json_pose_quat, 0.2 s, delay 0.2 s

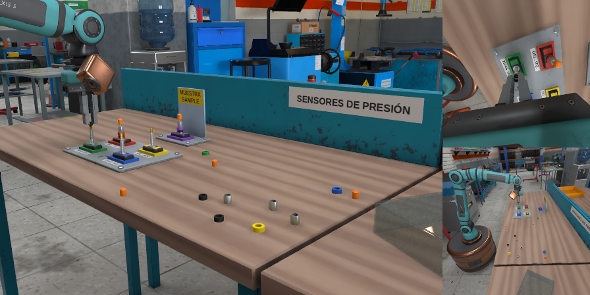R 663 298 88, -1 0 -100, 96 27 -1, 10. Camera 543 -873 296, 36 90 -25, 92 -38 -2
{"arm": {"position": [0.663, 0.298, 0.088], "rotation": [0.002, -0.604, -0.797, 0.002], "gripper": 0.010}}

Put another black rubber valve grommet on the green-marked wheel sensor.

{"arm": {"position": [0.663, 0.298, 0.084], "rotation": [-0.001, -0.148, -0.989, -0.002]}}
